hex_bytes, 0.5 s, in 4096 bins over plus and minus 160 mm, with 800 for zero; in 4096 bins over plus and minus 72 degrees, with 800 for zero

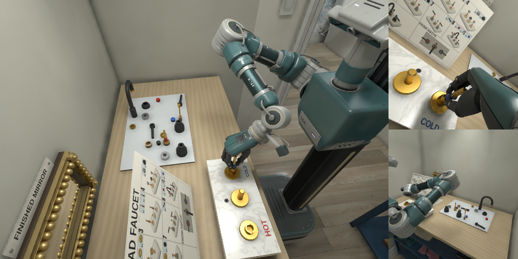R 127 606 388, -2 100 -2, -99 -3 -13, 6, tips 15 35 124, 24 58 126, 6 54 125, -10 43 58, -22 41 53. Base. Camera 717, -2 74 68, 100 2 0

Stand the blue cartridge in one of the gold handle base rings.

7FF7FB86180280180FFFF800800800800800800800800800800800800800800800800800800
